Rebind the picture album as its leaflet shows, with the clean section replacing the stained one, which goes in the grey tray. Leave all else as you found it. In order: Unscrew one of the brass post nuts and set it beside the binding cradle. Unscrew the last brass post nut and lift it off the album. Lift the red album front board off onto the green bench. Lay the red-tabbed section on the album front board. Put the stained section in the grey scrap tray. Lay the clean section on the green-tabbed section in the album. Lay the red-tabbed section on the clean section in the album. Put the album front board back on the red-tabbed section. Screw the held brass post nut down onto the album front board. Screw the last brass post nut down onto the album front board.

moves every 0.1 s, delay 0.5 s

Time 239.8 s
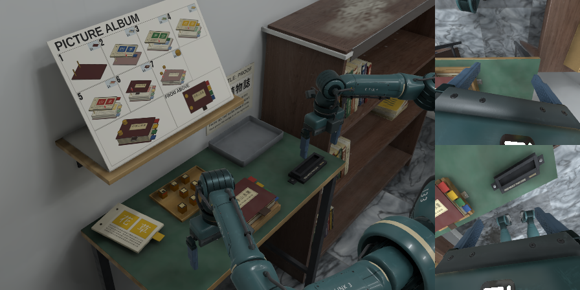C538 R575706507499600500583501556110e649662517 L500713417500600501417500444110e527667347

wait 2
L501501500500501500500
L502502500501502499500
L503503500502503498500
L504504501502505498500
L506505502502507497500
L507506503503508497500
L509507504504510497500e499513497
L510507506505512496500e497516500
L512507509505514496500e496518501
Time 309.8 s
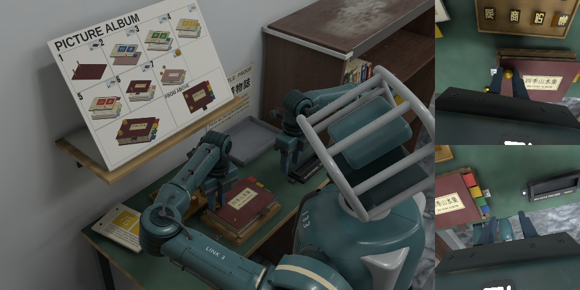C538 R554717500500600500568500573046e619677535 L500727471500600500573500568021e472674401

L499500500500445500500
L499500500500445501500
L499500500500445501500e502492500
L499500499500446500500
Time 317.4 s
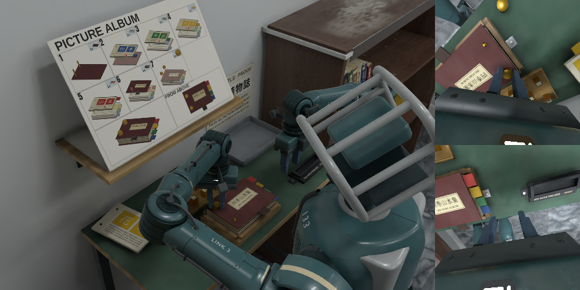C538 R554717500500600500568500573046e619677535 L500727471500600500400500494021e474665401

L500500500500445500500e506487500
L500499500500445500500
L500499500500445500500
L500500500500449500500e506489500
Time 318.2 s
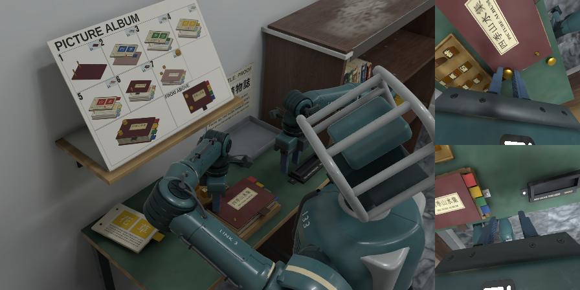C538 R553717500500600500568500573046e619677535 L500727471500600500512500401021e478656401

L500499500
L500498500
hold
hold
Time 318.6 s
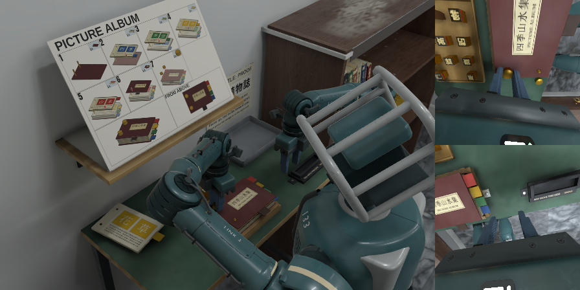C538 R554717500500600500568500573046e619677535 L500727471500600500557499418021e480653402

hold
hold
hold
R493502488 L500493500
R485504475 L500487500
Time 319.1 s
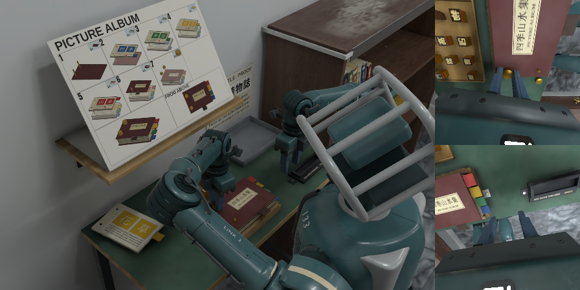C538 R554717500500600500568500573046e619677535 L500726471500600500557499418021e480653401

R476507462 L499485498501499501500
R471509454 L498488495
R470509451e434483494 L495492488500499500500
R472508453 L491495480
R477506462 L486498470500498500500
R484505473 L483500464500496500500e489493464
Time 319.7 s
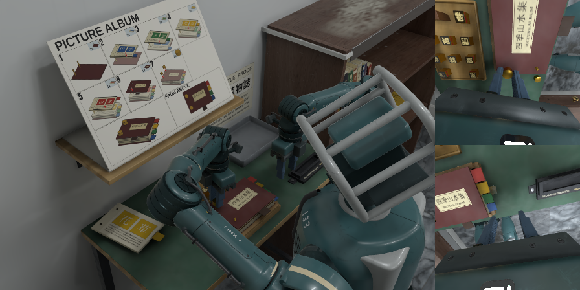C538 R549718493500600500568500573046e613675536 L500723471500600500557500418021e480651401

R491502486 L485501467
L490500474500498500500
L494500486
hold
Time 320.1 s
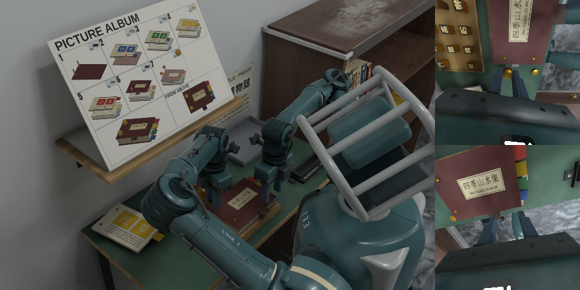C538 R537722473501600501568499574046e585668534 L497720464500600500558500419021e479649395

hold
hold
R500507500 L500500500
R500513500
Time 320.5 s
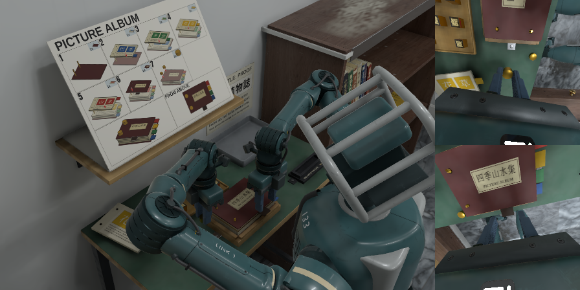C538 R534723468500600500568500573046e575667531 L491720452500600501562501421021e474647381

R500514500
R500512500
R501510500
R500508500
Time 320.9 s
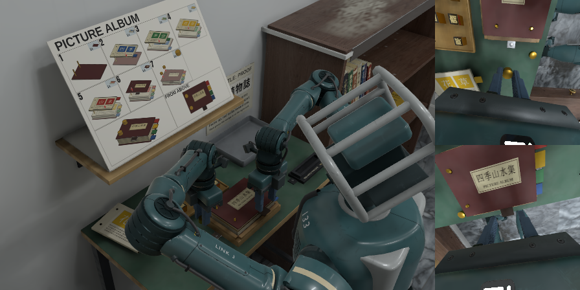C538 R534723468500600500568500573046e575667531 L491720451500600501562501421021e474647380

hold
R500501500
hold
hold
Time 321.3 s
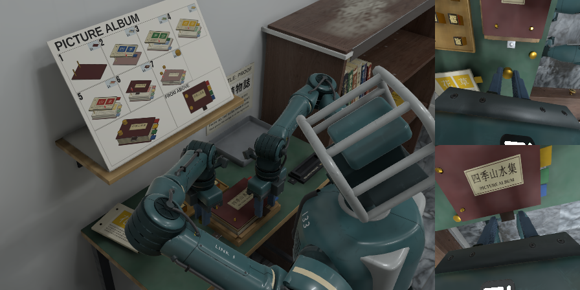C538 R534729468500600500568500573046e574670531 L491720451500600501562501421021e474647380

R500500500500500500460
R500500500500500500460
R500500500500500500460
R500500500500500500467
hold
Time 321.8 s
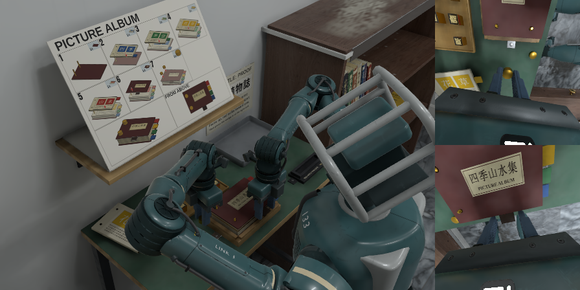C538 R534730468500600500568500573046e574672531 L491720451500600501562501421021e474647380

hold
hold
R500496500
R500492500
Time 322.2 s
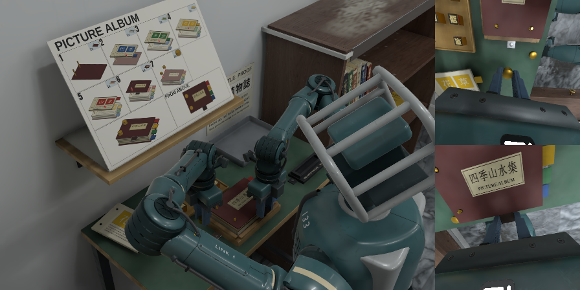C538 R534730468500600500568500573029e574672531 L491720451500600501562501421021e474647380

R500491500
R500492500
R499493500e501493499
R500495500501500500500
R500497500
hold
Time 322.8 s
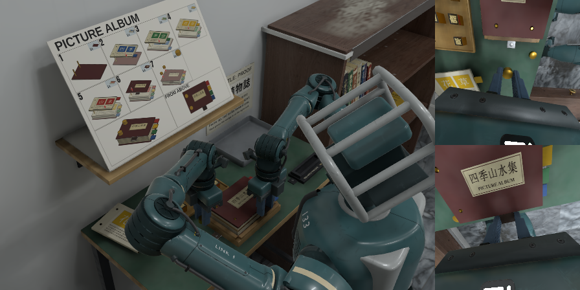C538 R534728468500600500568500573029e574671531 L491720451500600501562501421021e474647380

hold
hold
R492497491500495501500 L492500488500496500500
R482493480501489501500 L484500474500492500500
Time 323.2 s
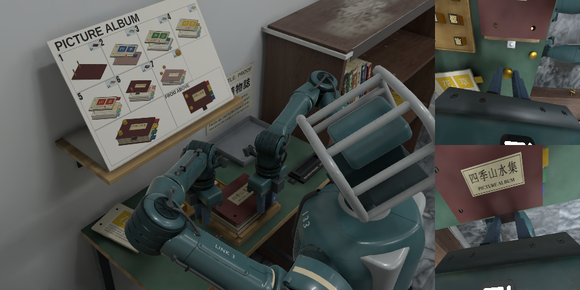C538 R534726468500600501568499573029e575668531 L491720451500600501562501421021e474647380

R472490469502483501500 L475500460500488500500
R466490462502479501500 L470500451499486500500e496502448
R462494458502477500500 L468499447499485499500e500504444
R460499456503478499500e451495455 L467499446499484500500e502508443
R464506459502484499500e459500458 L468500448499484500500e505511446
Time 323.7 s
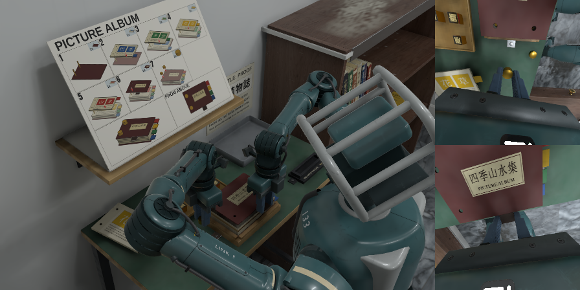C538 R533725466500600500566500575029e573668530 L490720450499600501564501423021e473647378

R467514463500493500500e468507463 L471500451499485500500e507513451
R471524468497506501500e475514470 L477500461499488500500e507512463
R474532471496515501500 L483500472499492500500
R481533480497515501500 L491500486499496500500
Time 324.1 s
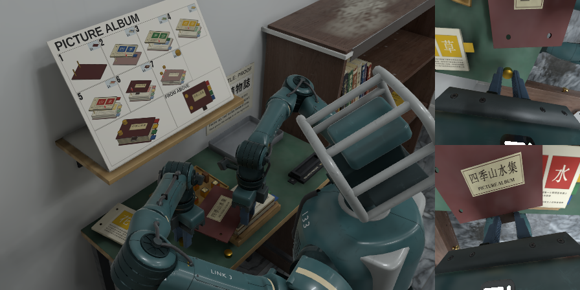C538 R519722451499600503541497591029e553665517 L478720430500600501578500437021e472648357

R489528489498511501500 L497500496
R495523495498507501500
R498520499
R500512500
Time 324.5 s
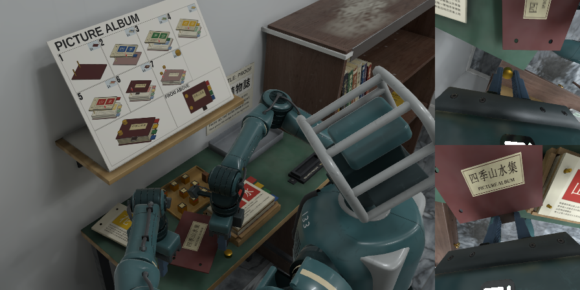C538 R504727434500600504531496595029e537667500 L465720410501600500589500455021e474654336

hold
hold
hold
R500500501
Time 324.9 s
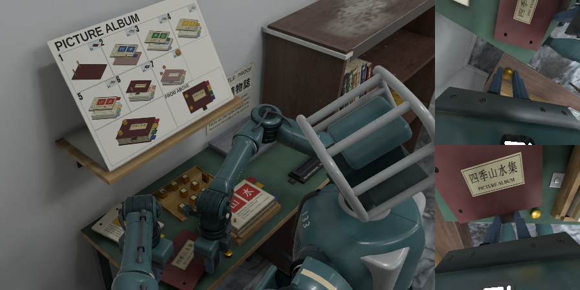C538 R498739428500600500546500589029e532675495 L463720406500600499591499459021e475655333

R500501501
R500502500
R500503500
R500503500
R500503500
R500500500
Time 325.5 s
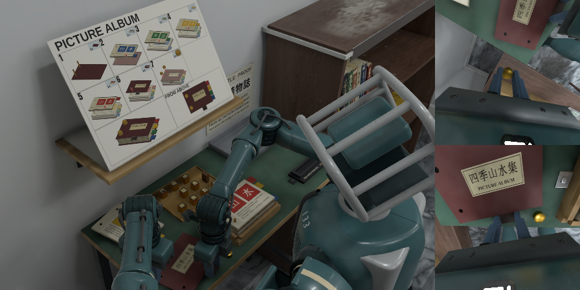C538 R498743428500600500547500588029e532676495 L463720406501600500591499459021e475655333

hold
hold
hold
hold
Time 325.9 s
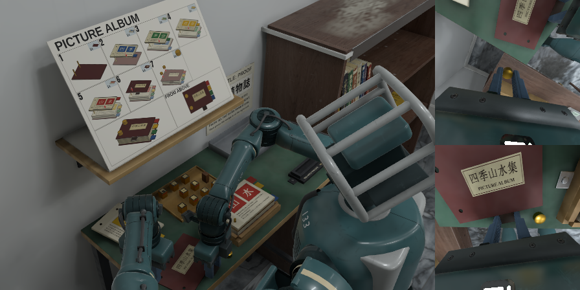C538 R498744428500600500547500588029e532677495 L463720406500600500591499459021e475655333

hold
R500500500500500500511
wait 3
R500498500
R500490500
R501482502500502500500
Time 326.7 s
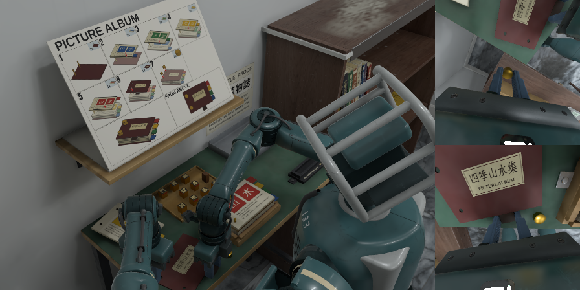C538 R498743428500600500547500588036e532677495 L463720406500600499591499459021e475655333

R505479507501510500500
R509477515501520500500
R516474526501533500500
R521473536500542500500
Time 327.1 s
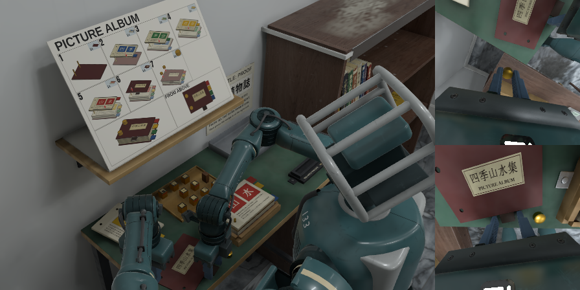C538 R498743428500600500547500588040e532677495 L463720406501600500591499459021e475655333

R524475543500545500500
R524478548500546500500e540482537
R522485551500541500500e544486536
R520491555500537500500
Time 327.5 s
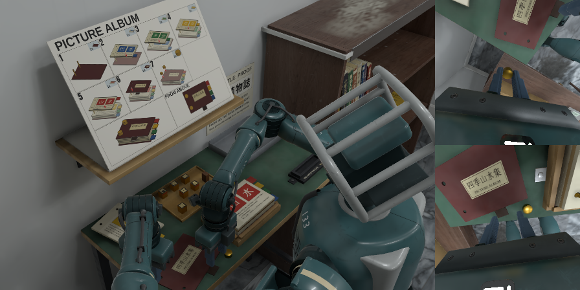C538 R501733433500600501565500576040e535671498 L463720406501600500591499459021e475655333

R518497556500533500500
R517501557500531500500
R517504556500529499500
R517506555500528499500e546507518
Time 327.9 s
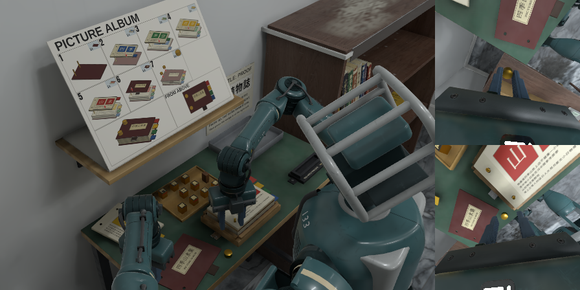C538 R511723452499600501598500520040e549663513 L463720406501600500591499459021e475655333

R516506553501527499500
R513505546501523500500
R510505536500518500500
R507504524500512500500
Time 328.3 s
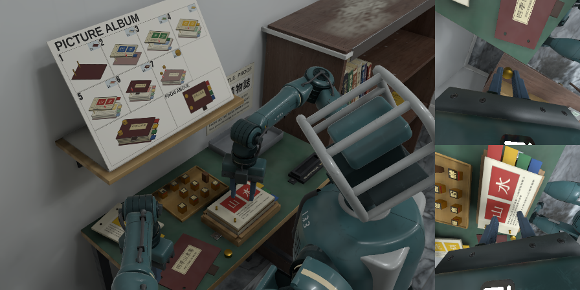C538 R519722476499600500596501471040e571663528 L463720406501600500591499459021e475655333

R503502511
hold
hold
R500500500
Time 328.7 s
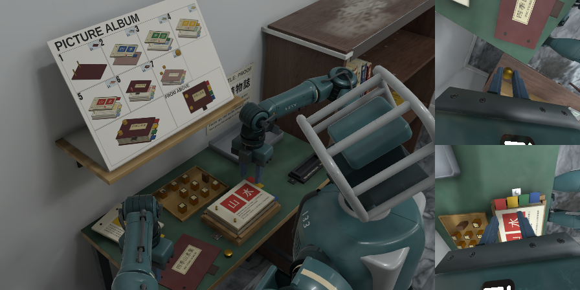C538 R525724498500600500578500438040e590667534 L463720406501600500591499459021e475655333

hold
R500501500
R499506500
R499511500
R499512500
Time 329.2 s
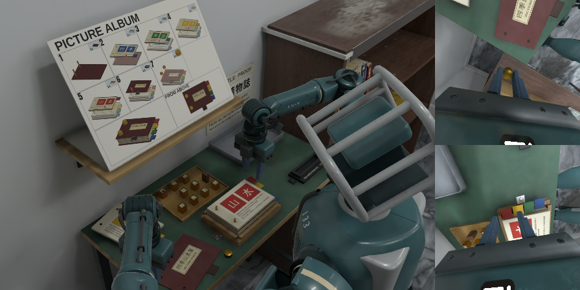C538 R527725502500600500574500433040e594669535 L463720406500600500591499459021e475655333

R499511500
R499509500
R499507500
hold
hold
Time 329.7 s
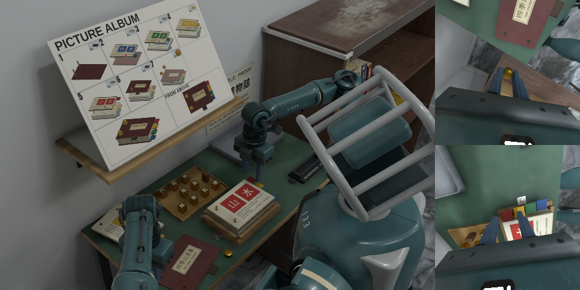C538 R526728502500600500574500433040e594670535 L463720406500600499591499459021e475655333

hold
R500500500500501499460
hold
R500500500500500500500
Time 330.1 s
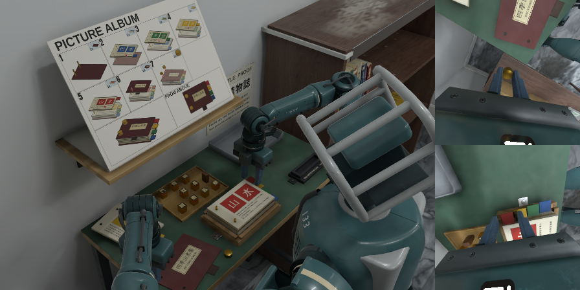C538 R526732502500600500574500433040e593672536 L463720406500600499591499459021e475655333

hold
hold
hold
R500498500
R500493500
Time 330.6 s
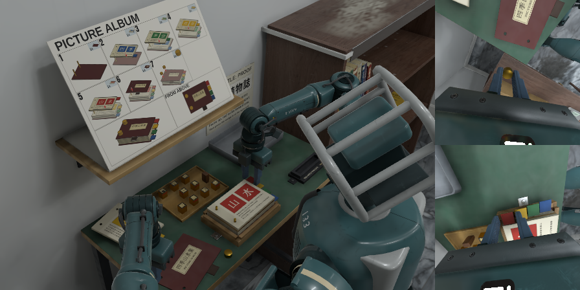C538 R526732502501600500573499432030e593672536 L463720406501600500591499459021e475655333

R500489499
R500488499500500500500
R500489500
R500491500
R500493500
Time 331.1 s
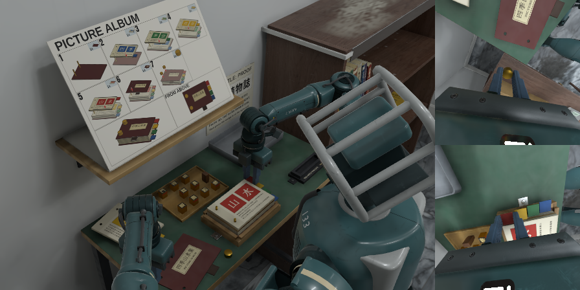C538 R526731502501600500574500432024e593672536 L463720406501600499591499459021e475655333

hold
hold
hold
R493497490500500501500e493493498
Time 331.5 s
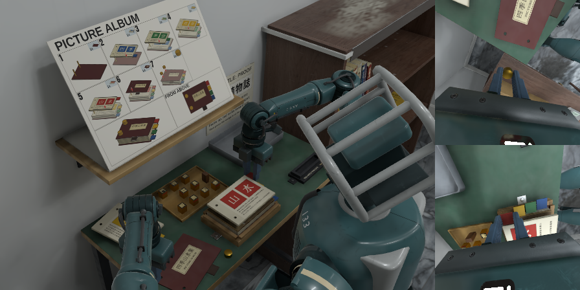C538 R526727502501600501574500432024e593670535 L463720406501600500591499459021e475655333

R485493480500500502500
R477490470500500503500
R471490464499500503500
R465492460
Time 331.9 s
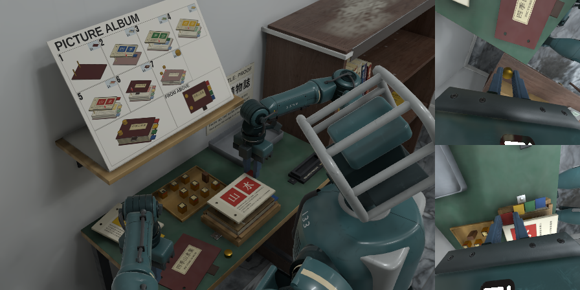C538 R526725502501600501574500432024e593669535 L463720406501600500591499459021e475655333

R461495458499501500500e449488476
R460498459500501500500
R462500461501500501500
R466507465502497502500
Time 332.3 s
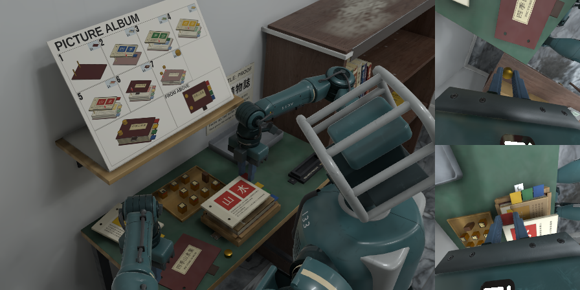C538 R520723494498600501574502432024e586666533 L463720406500600499591499459021e475655333

R470515470502493502500
R473524477501488501500
R473529483499485499500
R478529490498486498500
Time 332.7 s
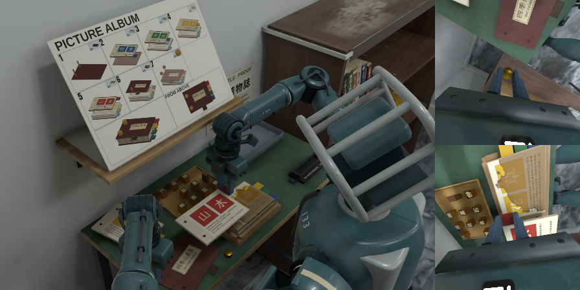C538 R504721477498600501573502431024e564661524 L463720406500600499591499459021e475655333

R485526497497490498500
R493522500498494498500
R498519500
R499511500
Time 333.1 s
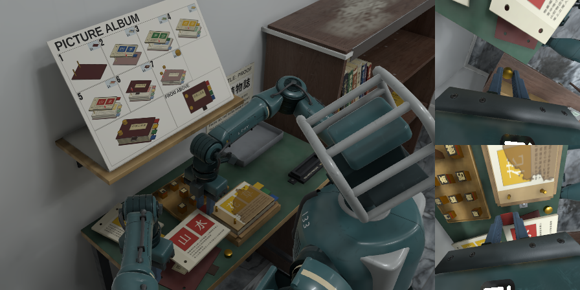C538 R491727463497600503579505439024e548664512 L463720406500600499591499459021e475655333

hold
hold
hold
R501500500
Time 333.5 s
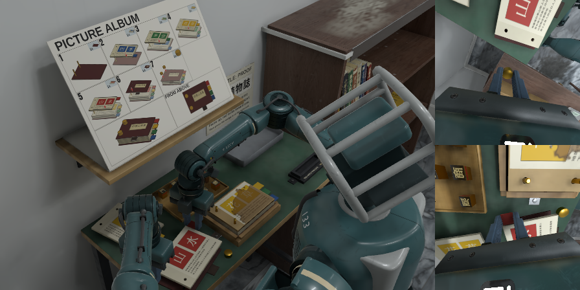C538 R484738461500600500588500452024e542672508 L463720406500600499591499458021e475655333

R501501500
R500502500
R500503500
R500503500
R500503500
R500503500
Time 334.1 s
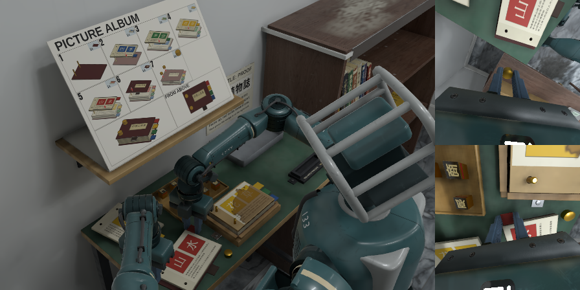C538 R484741461500600500588500453024e541674508 L463720406501600500591499459021e475655333

R500504500
R500500500
hold
hold
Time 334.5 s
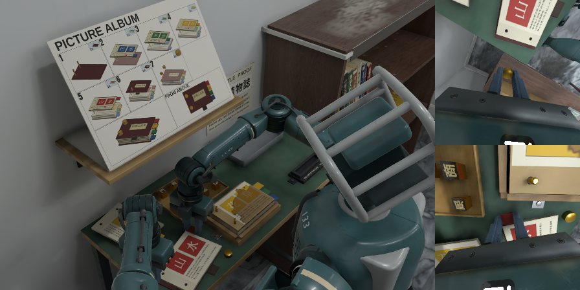C538 R484742461500600500588500453024e541675508 L463720406501600500591499459021e475655333

hold
hold
hold
R500500500500500501516
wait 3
R500496500
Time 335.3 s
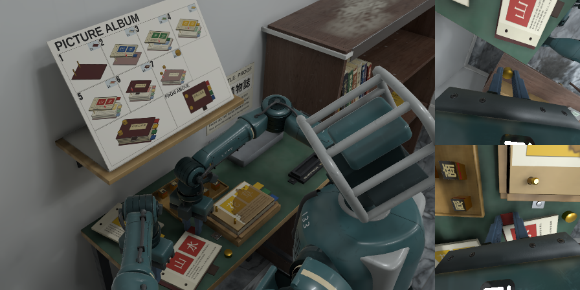C538 R484742461500600500588500453024e541675508 L463720406501600500591499459021e475655333

R500487500
R503478501501504501500
R510473501502510502500
R519471504502516502500
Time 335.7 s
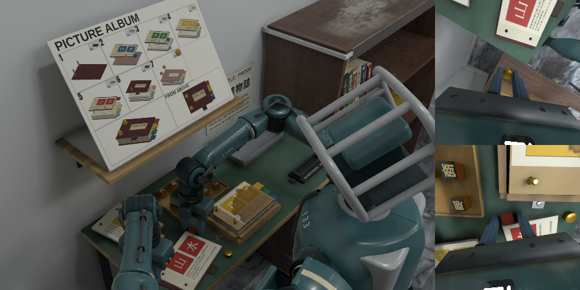C538 R484742461500600500588500453040e541675508 L463720406500600500591499459021e475655333

R526468511501521501500
R529470517499521499500
R529478521498515498500
R532490526499507498500
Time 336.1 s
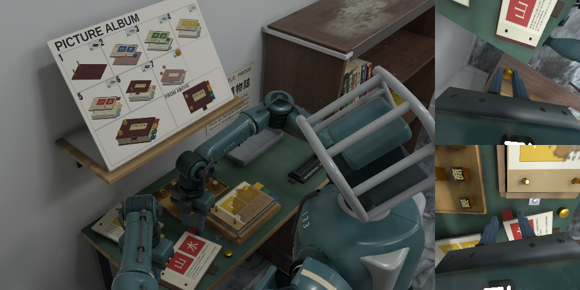C538 R485736461498600501586502449040e542672509 L463720406501600500591499459021e475655333

R537499532499501499500
R541505536499497499500e546504529
R544507538499495499500e551507527
R543508537500495499500e552510523
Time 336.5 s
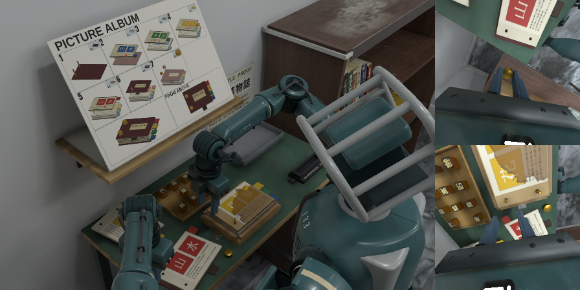C538 R496723466498600502568503427040e551663515 L463720406501600500591499459021e475656333

R540509535500495499500e551511518
R534508531500495499500
R526505523500496500500
R516504514
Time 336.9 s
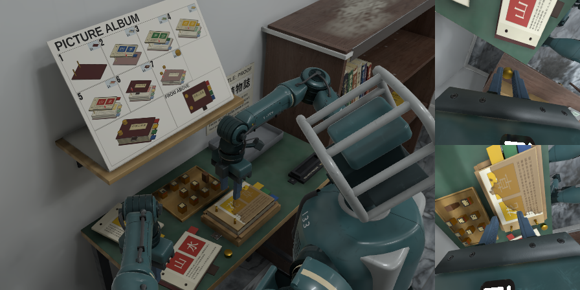C538 R512723480499600500568501426040e568663526 L463720406501600500591499459021e475655333

R507502506
R502501501500500499500
R500500500
hold
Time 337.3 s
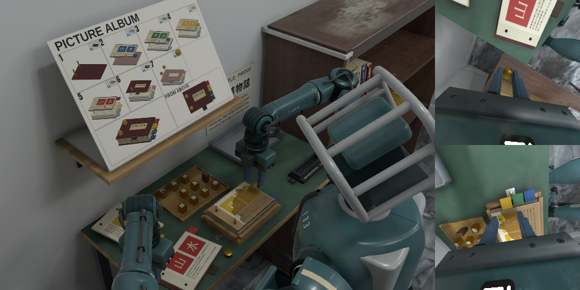C538 R528726495499600500573501431040e590668535 L463720406501600500591499459021e475656333

R500502500
R500507500
R500511500
R500512500
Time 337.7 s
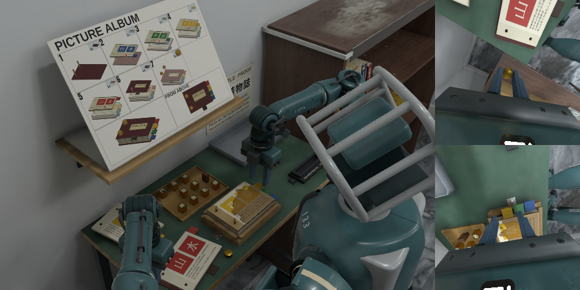C538 R531727497499600500574500432040e596670536 L463720406501600500591499459021e475655333

R500510500
R500508500500499499500
R500506500
R500503500500500500500
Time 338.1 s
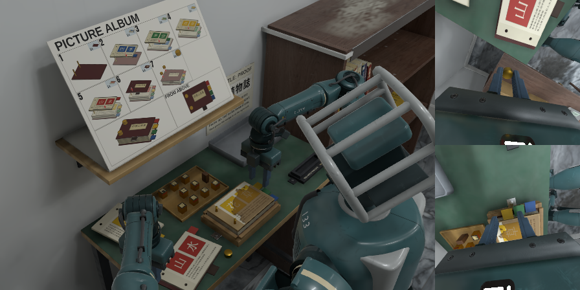C538 R531729497500600500573500432040e596671536 L463720406500600500591499459021e475655333

hold
hold
hold
R500500500500500500460
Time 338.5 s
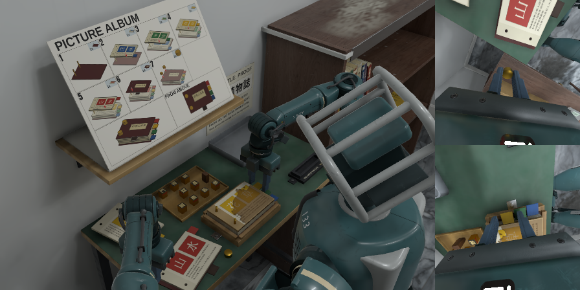C538 R531733497500600500574500433040e596672536 L463720406500600500591499459021e475655333

hold
hold
hold
hold
hold
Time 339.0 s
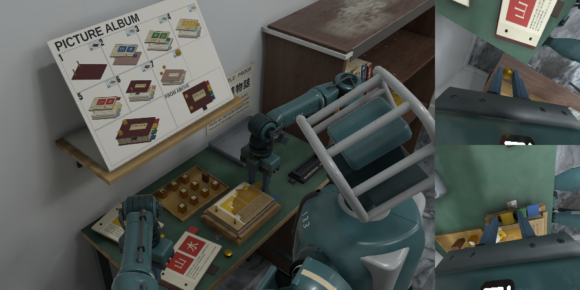C538 R531733497500600500574500433040e595673536 L463720406501600500591499459021e475655333

R500498500
R500493500
R500488500
R500488500
R500489500
R500490500
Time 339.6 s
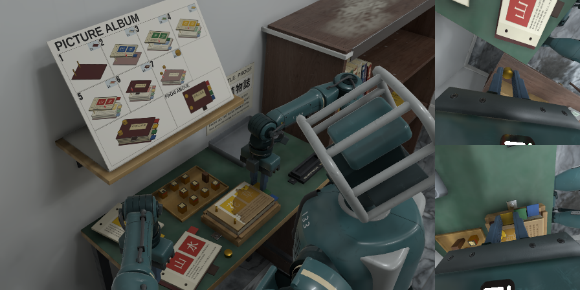C538 R531733497500600500574500433024e595673536 L463720406501600500591499459021e475655333

R500491500
R499493500
R499494500
hold
